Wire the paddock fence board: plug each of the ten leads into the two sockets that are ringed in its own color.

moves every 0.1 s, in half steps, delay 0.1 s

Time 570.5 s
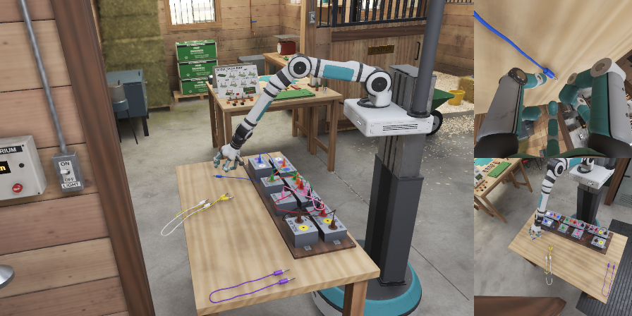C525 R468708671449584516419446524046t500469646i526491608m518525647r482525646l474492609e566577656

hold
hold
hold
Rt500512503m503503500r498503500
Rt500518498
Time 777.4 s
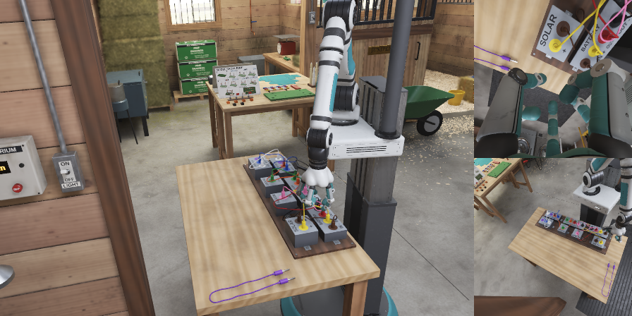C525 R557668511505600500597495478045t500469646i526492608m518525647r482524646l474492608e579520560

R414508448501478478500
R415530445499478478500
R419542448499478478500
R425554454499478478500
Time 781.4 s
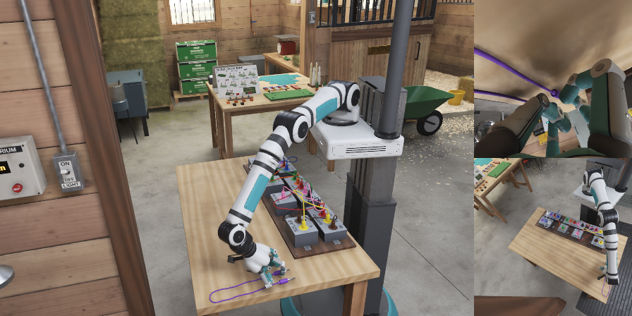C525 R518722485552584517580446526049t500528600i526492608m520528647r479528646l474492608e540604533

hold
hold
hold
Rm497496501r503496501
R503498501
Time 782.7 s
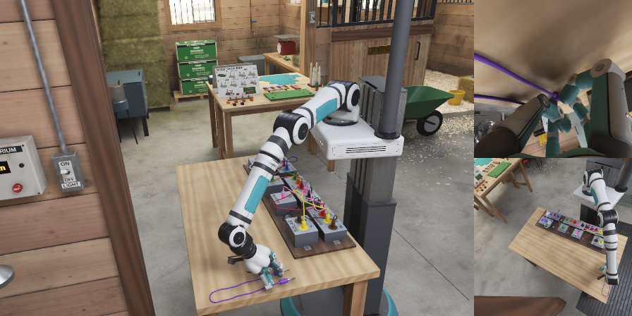C525 R518723485551584517580446526034t500528600i526492608m514518649r486519649l474492608e540606533

Rt500500501r507494498
Rm494494497r508494497
Rr511494496
Rr513494494
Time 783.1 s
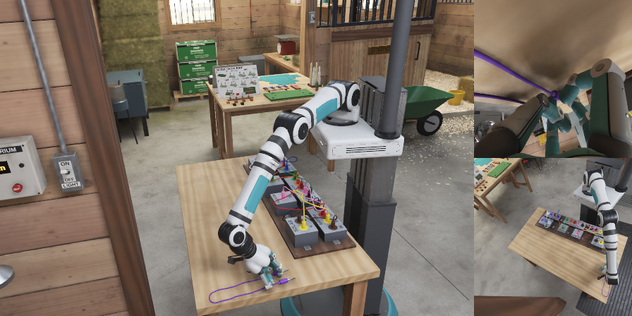C525 R518723485552584517580446526029t500528600i526492608m513515648r487515649l474492608e540606533

Rr514495494
hold
R502498504
R502494504t500500499m494497498r503499498
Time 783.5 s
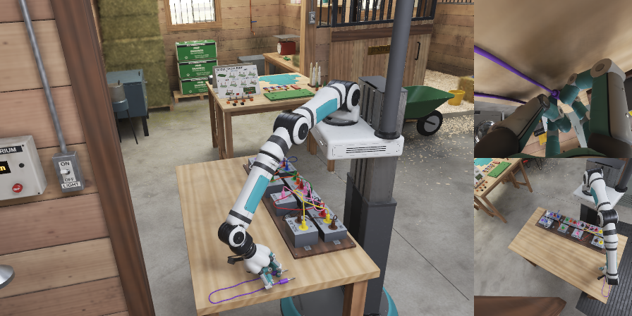C525 R518723485552584517580446526028t500528600i526492608m515513648r490513647l474492608e540606533

R502484504
R503470503r503501498
R503450501503506501500r506501498
R501426502506518499500r508501497
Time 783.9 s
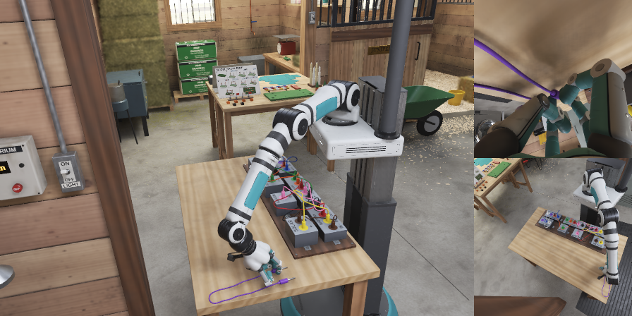C525 R518719485551584517580446526027t500528599i526492608m514512648r488513647l474492608e540602533

R502408504508526499500r511500497
R502400504507528501500
R502420504505522502500
R503460503
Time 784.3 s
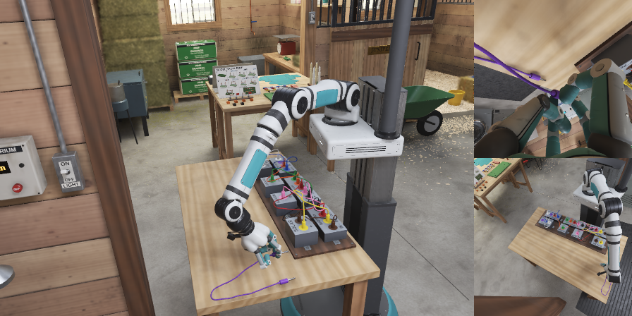C525 R518699485553584511584446508028t500528600i526492608m516512648r490515647l474492608e539584535

R503490503
hold
hold
hold
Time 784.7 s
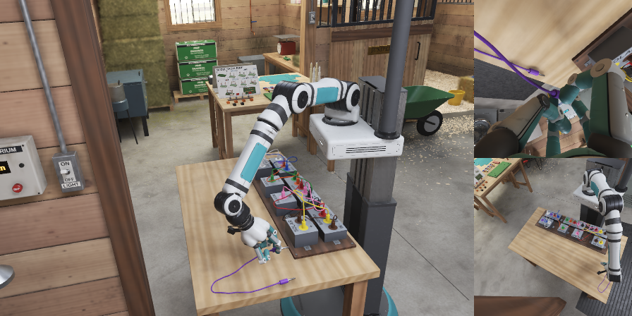C525 R518697485554584511584445505028t500528599i526492608m516512648r490515647l474492608e539579535

R489478509497498512500
R476460515491496526500
R467458519488494532500
R464470522486494534500
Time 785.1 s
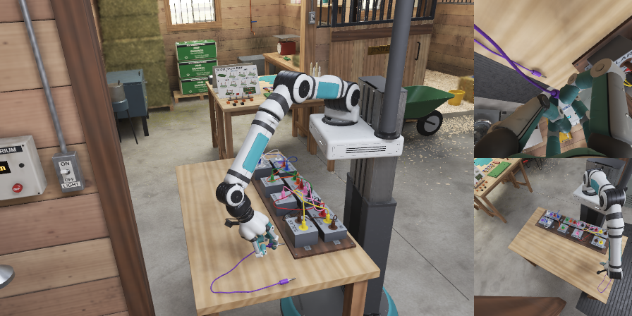C525 R514692487543590508589456509028t500528600i526492608m516512648r490515647l474492608e541571537

R459476522486492534500
R459478522486492534500
R458482525488492533500
R458484525488490533500
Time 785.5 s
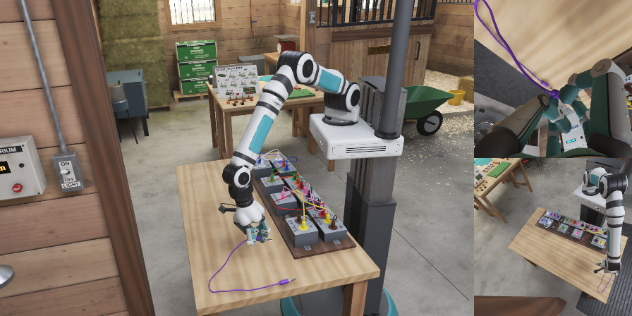C525 R503687492516599499597485519028t500528599i526492608m516512648r491515647l474492608e545554544

R457484525486490532500
R457484525486490532500
R457486525486490532500
R455488526486490532500
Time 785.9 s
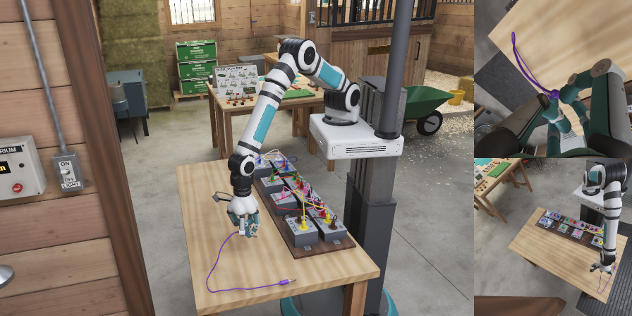C525 R494685496495599490596507526028t500528600i526492608m516512648r491515647l474492608e547547548

R453488527486490532500
R453488527486490532500
R451490528486490532500
R451490528486490532500
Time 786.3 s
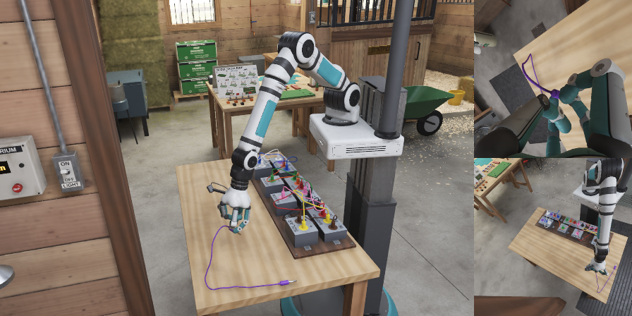C525 R482683501473594478589533531028t500528599i526492608m516512648r491515647l474492608e547542553

R449490529486488532500
R447492529485490531500
R444492533483490531500
R446494532483490531500
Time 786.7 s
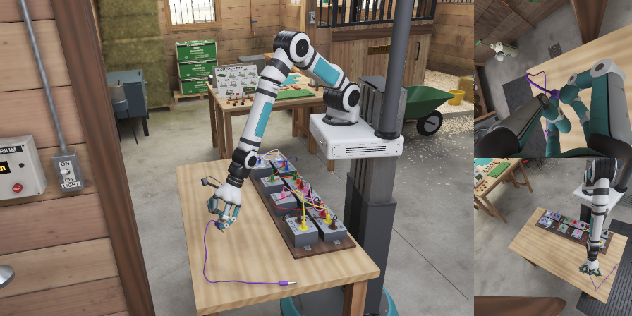C525 R468681507453580463574559533028t500528600i526492608m516512648r491515647l474492608e542543559

R447494529483492531500
R447498529481492532500
R447500529481492532500
R453502527482492529500
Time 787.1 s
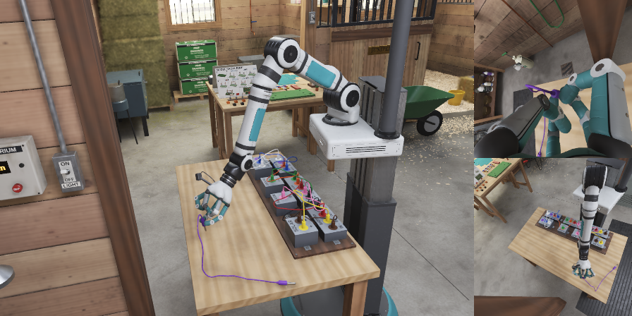C525 R457680512440564452558576529028t500528599i526492608m516511648r491515647l474492608e536547563

R473500518488496518500
hold
hold
hold
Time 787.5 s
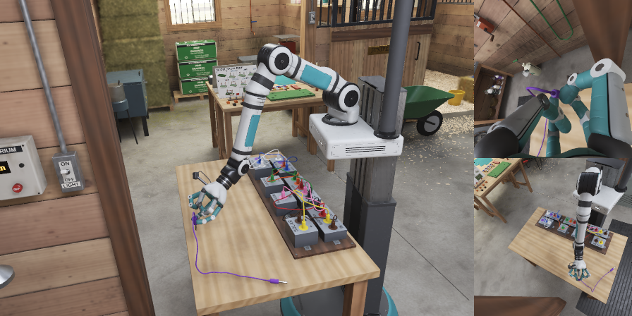C525 R452680515435554446549584525028t500528599i526492608m516511648r491516647l474492608e530553566

R501498502
hold
hold
hold
B498498500
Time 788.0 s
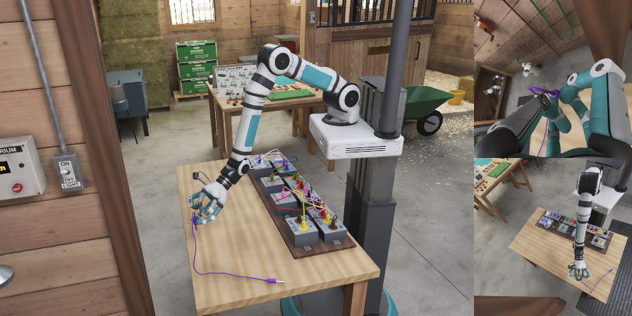C525 R452680515435554446549584525028t500528600i526492608m516511648r491516647l474492608e530553566

B492492500
B483482500
B474472500
B466465500
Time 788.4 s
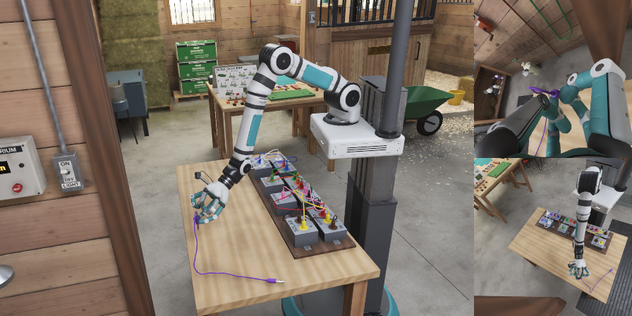C525 R455681518435554447549583525028t500528599i526492608m516511648r491516647l474492608e534553570

B461460500
B461459500
B463461500
B468466500
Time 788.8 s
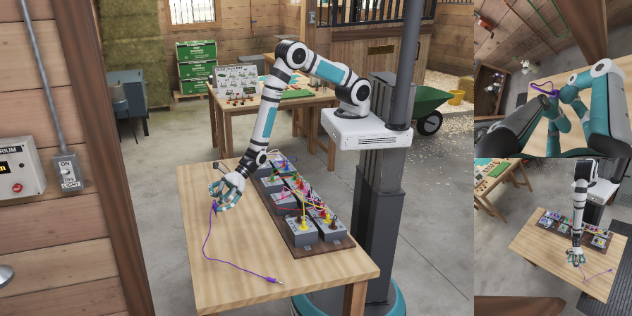C525 R473680538435554446549584525028t500528600i526492608m516511648r491516647l474492608e553553591

B475473500
B484483500
B493493500
hold
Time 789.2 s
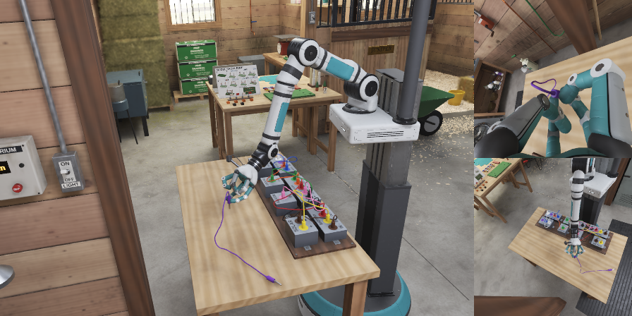C525 R483680549435554446549584525028t500528599i526492608m516511648r491516647l474492608e561553599

hold
hold
hold
hold
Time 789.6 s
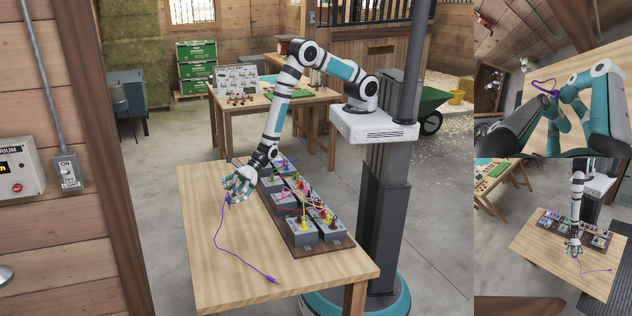C525 R482681547435554446549583525028t500528600i526492608m516511648r491516647l474492608e560553599

hold
hold
hold
hold
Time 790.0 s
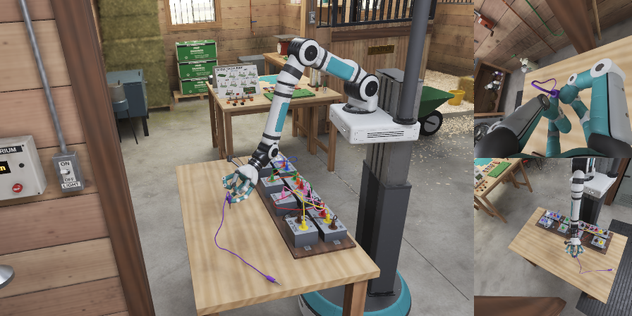C525 R482680548435554446549584525028t500528599i526492608m516511648r491516647l474492608e561553599

R503498501
hold
R502496504
R492480532
R481462567500498500500
R474460590
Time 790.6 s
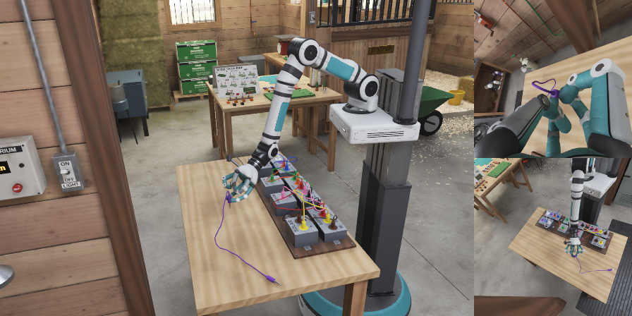C525 R481678552435554446549584525028t500528600i526492608m516511648r491516647l474492608e560550604

R471468600
R471476600500498500500
R471480600
R472482601498498501500
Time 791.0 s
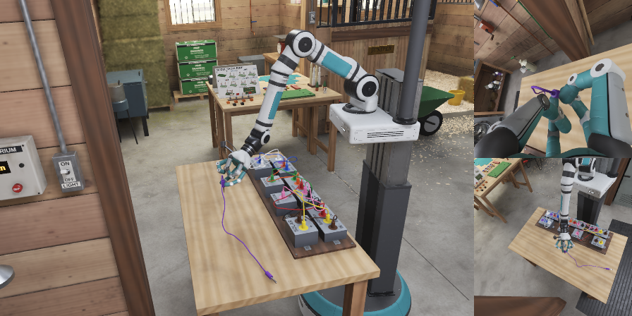C525 R475672573436554445549583526028t500528599i526492608m516511648r491516647l474492608e559546619

R473482603
R476484604500498500500
R477486604
R479486603500498500500
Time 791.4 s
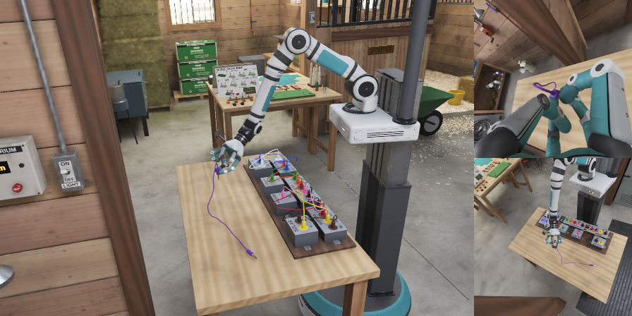C525 R468669596437554444548584526028t500528600i526492608m516511648r491516647l474492608e558546633

R479488603
R482488604501498502500
R484488605
R487488606
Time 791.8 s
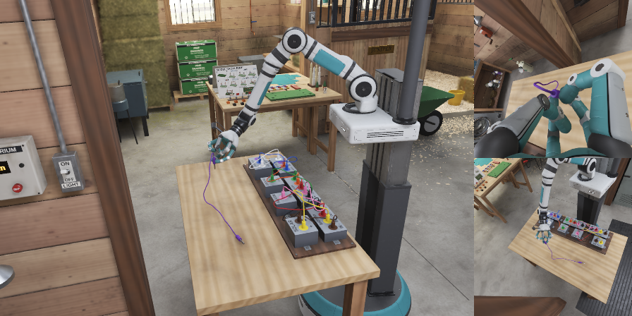C525 R464666618437554443547584527028t500528599i526492608m516511648r491516647l474492608e558548646

R489488605500498500500
R491490604
R495490605
R500490605500498500500
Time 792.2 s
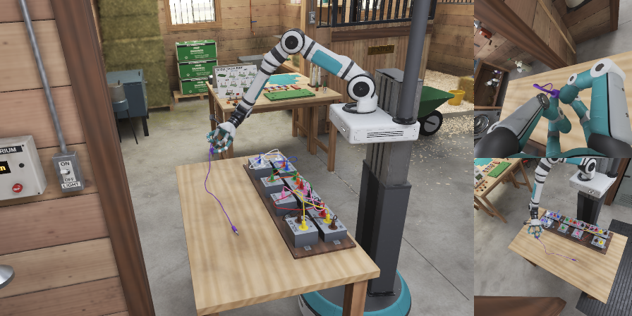C525 R461665638438554443547584528028t500528600i526492608m516511648r491516647l474492608e559550655

R506490604
R512490604
R520490602500498500500
R532490599
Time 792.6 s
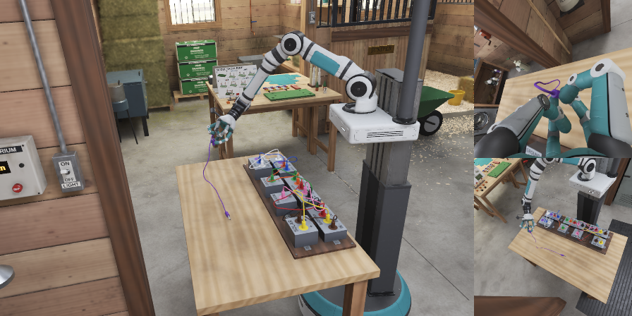C525 R462663664439554442547584528028t500528599i526492608m516511648r491516647l474492608e563555669

R543492595
R560494583500498500500
R574494570
R588496551500498500500
